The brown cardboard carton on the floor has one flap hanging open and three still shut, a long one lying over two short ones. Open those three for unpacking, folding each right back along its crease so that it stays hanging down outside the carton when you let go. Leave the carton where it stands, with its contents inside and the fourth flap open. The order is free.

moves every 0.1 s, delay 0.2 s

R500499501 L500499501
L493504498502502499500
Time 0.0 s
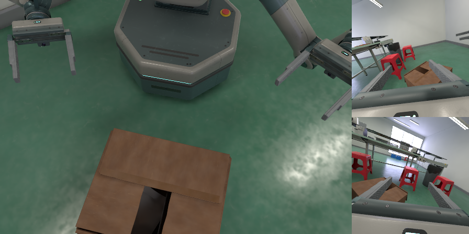C564 R418659356527507404405485472128e343677480 L579653337426511434434509575128e632717425

L483511494505505496500
L468520489509509493500
L456529485512512491500
L448535482515514489500
L444538480516515488500e495475458
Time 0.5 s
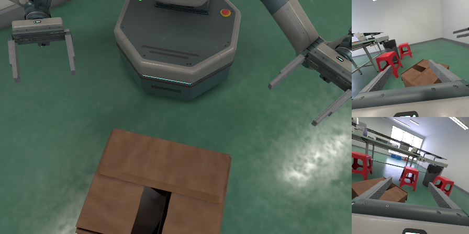C564 R418659356527507404405485472128e343677480 L571658334422520441441506580128e634713421

L442540479517515488500e487476452
L442541479517515488500e478478448
L441541480517516487500e470480446
L441541480517516487500e462482444
L441541480517516487500e455483445
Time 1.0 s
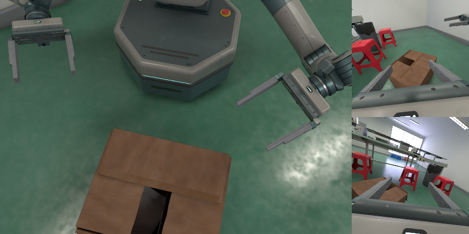C564 R418659356527507404405485472128e343677480 L548674325417544466459494591128e629704403

L441542480516515488500e448484446
L442542480516515488500e443484449
L443542480516515488500e438482451
L444542480516515488500e434480454
L445543481515515488500
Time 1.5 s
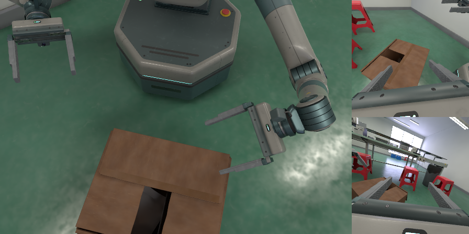C564 R418659356527507404405485472128e343677480 L525691316421562496478478595128e609698382

L447543481515514488500
L450543482514514488500
L455540484513513489500
L462536487511511491500
L472528491508508493500
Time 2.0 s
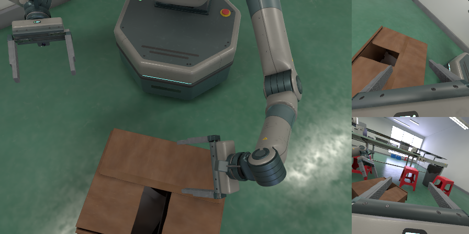C564 R418659356527507404405485472128e343677480 L505708309434570526493459591128e581687366

L484517495504504495500
hold
hold
hold
hold
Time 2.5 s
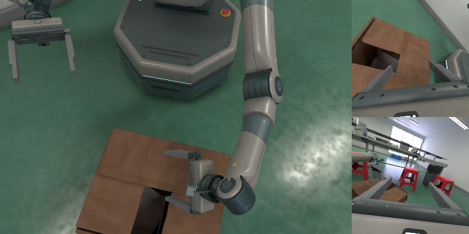C564 R418659356528507404405485472128e343677480 L498716306441572536496453588128e567679361

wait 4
L501498501
hold
hold
L500499501
hold
hold
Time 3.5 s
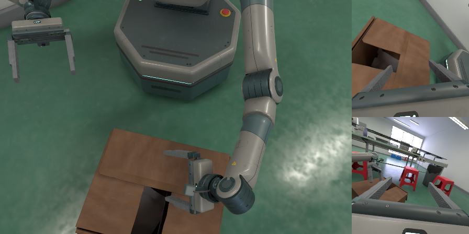C564 R418659356528507404405485472128e343677480 L497715306441573535496454588128e567679361

L489513505500504501500
L479527511501508501500
L472539518501511502500
L472541523501512502500
L477536523
L483527520
L491515515500502500500
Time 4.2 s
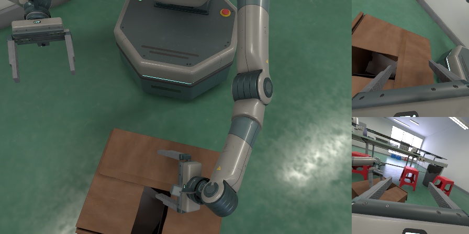C564 R418659356527507404405485472128e343677480 L489727311444571543507452588128e557682362

L496503512
L500489507
L501475505
L501461505
L502450508e515488495
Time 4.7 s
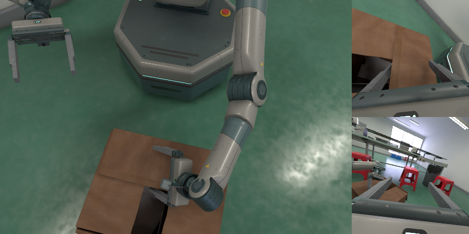C564 R418659356528507404405485472128e343677480 L486731316445571544509452587128e559686364

L504441514e527483494
L506436522e536479493
L509436532e545479495
L510440541e548482499
L513447550500500501500e548491503
